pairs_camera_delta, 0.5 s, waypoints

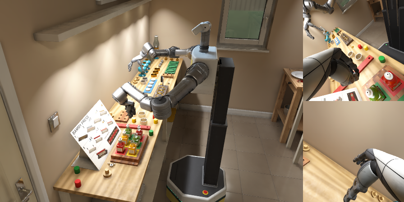R -137 -275 2116, 0 88 47, -98 -10 18, 104, tips 9 -10 133, 25 112 135, 7 113 135, -11 113 131. L -150 100 1671, -1 88 48, -38 44 -81, 3, tips 17 -39 134, 26 -57 136, 7 -59 135, -11 -47 60. Base. Camera 1915, 0 -88 -48

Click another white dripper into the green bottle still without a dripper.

R: position x=+0 y=+0 z=+0 rotation rx=+0.1 ry=+0.0 rz=+0.0 | L: position x=+38 y=+71 z=-112 rotation rx=+0.2 ry=+2.4 rz=+0.5 grip=-3 thumb thumb_x=+0 thumb_y=-13 thumb_z=-4 index index_x=-2 index_y=+9 index_z=-4 middle middle_x=+0 middle_y=+7 middle_z=-3 ring ring_x=+0 ring_y=+0 ring_z=+0
